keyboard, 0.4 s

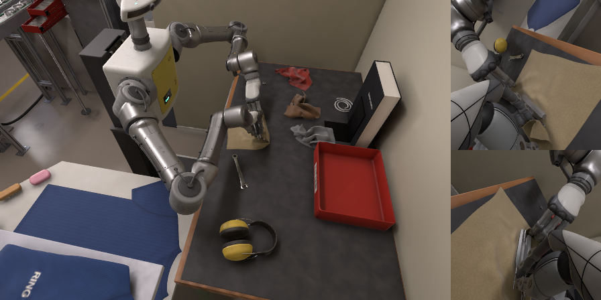R 127 855 773, 40 91 -8, 20 0 98, 0, tips 18 46 133, 25 58 135, 7 56 135, -11 55 131. L 146 857 925, 40 91 -8, 19 0 98, 36, tips 14 -25 134, 24 -77 136, 6 -77 135, -11 -77 131. Base. Camera 1820, -1 78 62, 100 1 0

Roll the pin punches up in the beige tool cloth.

R> r2 s1 thumb 0 -1 0 ring 0 2 1 L> a1 r2 w1
